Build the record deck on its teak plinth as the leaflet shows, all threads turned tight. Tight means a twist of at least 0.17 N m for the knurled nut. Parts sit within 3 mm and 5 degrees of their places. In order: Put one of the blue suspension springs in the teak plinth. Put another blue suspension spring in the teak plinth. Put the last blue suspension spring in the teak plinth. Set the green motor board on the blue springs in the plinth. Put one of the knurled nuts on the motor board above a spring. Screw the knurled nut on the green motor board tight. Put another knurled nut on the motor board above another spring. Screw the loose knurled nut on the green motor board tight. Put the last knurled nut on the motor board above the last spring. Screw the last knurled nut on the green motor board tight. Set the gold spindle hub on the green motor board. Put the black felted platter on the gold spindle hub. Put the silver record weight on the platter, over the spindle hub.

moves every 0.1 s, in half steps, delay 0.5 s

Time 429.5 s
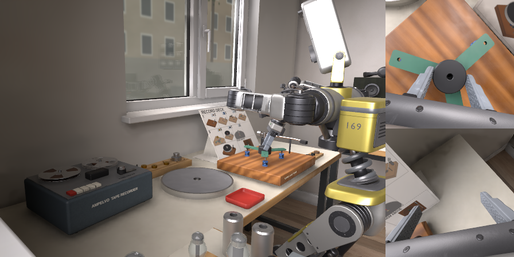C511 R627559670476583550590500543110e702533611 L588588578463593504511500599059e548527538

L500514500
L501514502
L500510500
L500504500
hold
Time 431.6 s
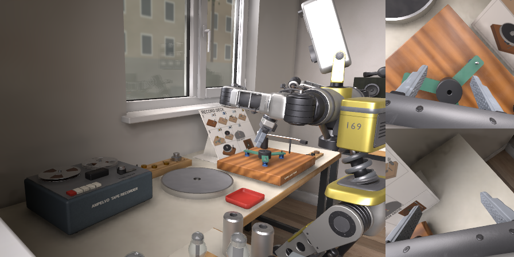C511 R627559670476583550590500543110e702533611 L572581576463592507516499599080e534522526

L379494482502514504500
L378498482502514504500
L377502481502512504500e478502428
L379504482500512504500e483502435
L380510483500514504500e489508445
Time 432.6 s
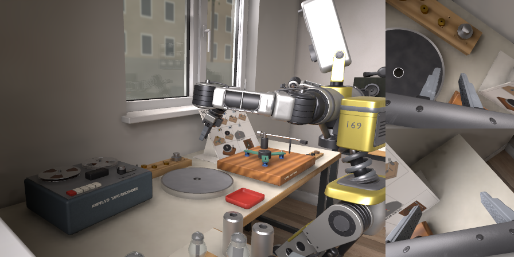C511 R627559670476583550590500543110e702532611 L504576566461590519541499591035e512521485

L392546484503512505500
L411544486502510504500
L443542493502508504500
L473532500
L491516500
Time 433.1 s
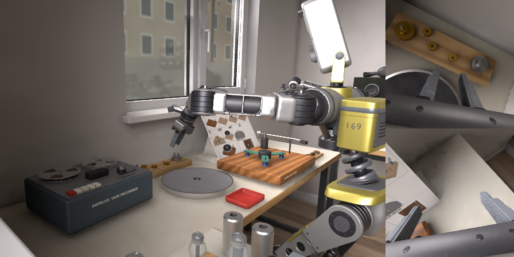C511 R627559670476583550590500543110e702533611 L476584562459588524550499587035e511526478

L499502503500500500500
L501500502
hold
L500512500
L501536502
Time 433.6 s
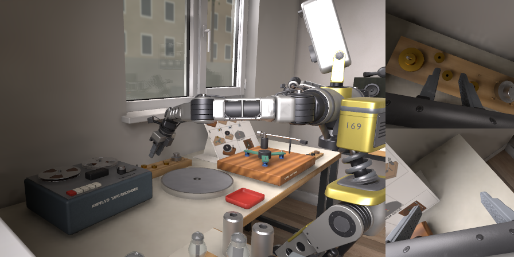C511 R627559670476583550590500543110e702533611 L459594559459587528556500583035e512531479

L501552502
L501552502
L500538500
L502518499
hold
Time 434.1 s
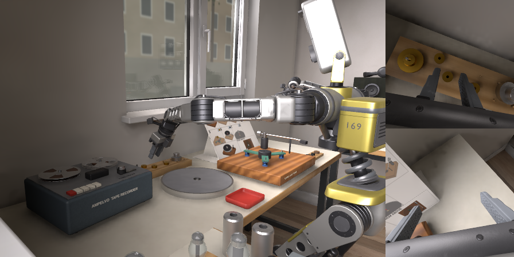C511 R627559670476583550590500543110e702533611 L459596559459587528556500583035e512533480

hold
L500500500500500500478
hold
hold
hold
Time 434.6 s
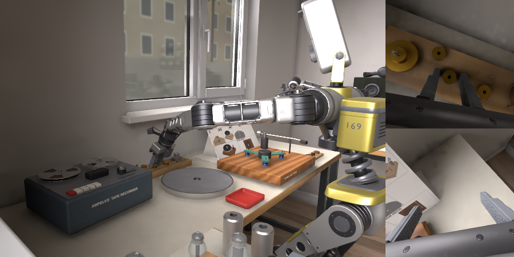C511 R627559670476583550590500543110e702533611 L459605559459587528556500583035e512536482

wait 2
L505468502500502500500
L516434505500506500500e495466485
L542408513497514499500e495452480
L572406520496522497500
L598420527496526496500
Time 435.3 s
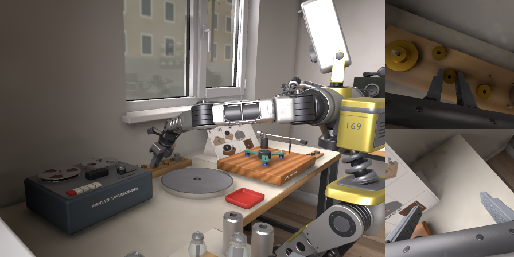C511 R627559670476583550590500543110e702533611 L459605559459587528556500583022e512536482

L615444530496528496500
L626470534496528497500
L631490535499528498500
L635500538499528498500e502494521
L634502536499528498500e503490534
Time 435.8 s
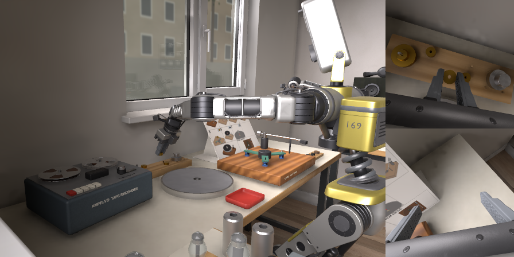C511 R627559670476583550590500543110e702532611 L470586562463588531566500575022e511526477

L634502536499528498500
L632500537501526497500
L632500537501526497500
L634500536502528499500
L634502536503528501500e518498569
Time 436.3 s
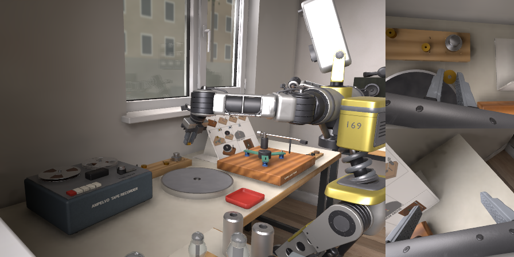C511 R627559670476583550590500543110e702533611 L504581572473589538583501556022e512524481

Re500500500 L632504537504526500500e527496576
L629514535504526500500e531504576
L621526532503526501500e534514573
L592532524503520501500
L559532515503512501500
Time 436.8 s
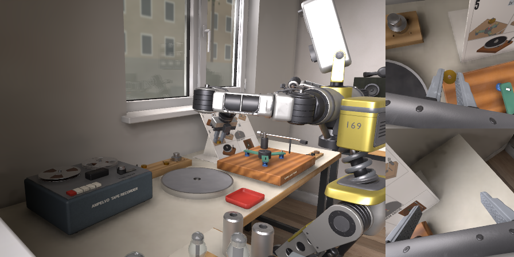C511 R627559670476583550590500543110e702532611 L540581581484589543594500534022e515524496

L527520509502506499500
L508508503
hold
hold
L496502511
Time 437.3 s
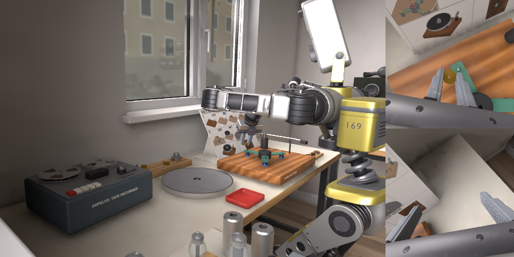C511 R627559670476583550590500543110e702533611 L570587589493587548599500514022e523527513

L495502522
L498504523
L497506517
L498510510
L499512503
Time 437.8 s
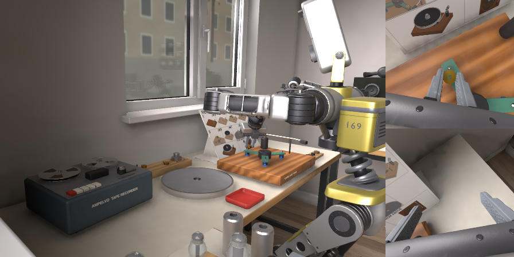C511 R627559670476583550590500543110e702533611 L572588590494587549599500512022e524528514

L500512500
L500512500500500500510
L500508500
hold
hold
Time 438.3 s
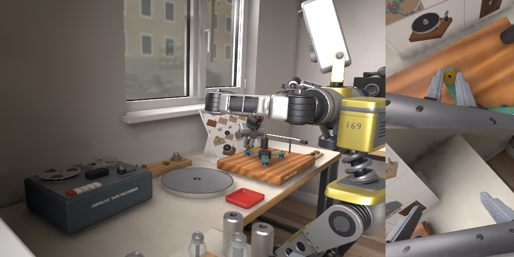C511 R627559670476583550590500543110e702533611 L571590594494587549599500512022e525530516

L500500500497494499500
L497502499487458495500
L496502500473422491500e545494556
L497502499467404483500
L501502497465400475500
